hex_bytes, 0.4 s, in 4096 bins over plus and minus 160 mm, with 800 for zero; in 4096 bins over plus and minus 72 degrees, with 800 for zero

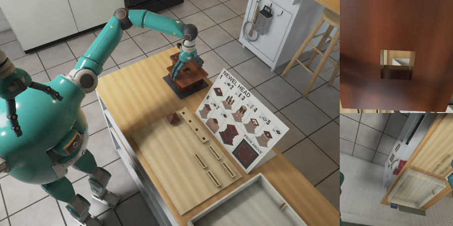R -383 628 470, 23 96 -13, 50 0 86, 126, tips 0 -75 146, 12 74 147, -12 74 147. L 82 966 978, 0 100 0, 85 0 52, 126, tips 0 83 141, 12 -81 143, -12 -80 142. Base. Camera 1194, 0 80 60, 100 0 0

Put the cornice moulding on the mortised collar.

800800800800800800000800800800800800800800800800BF5A9E7388067FA801000800800800800800800800800800800800800
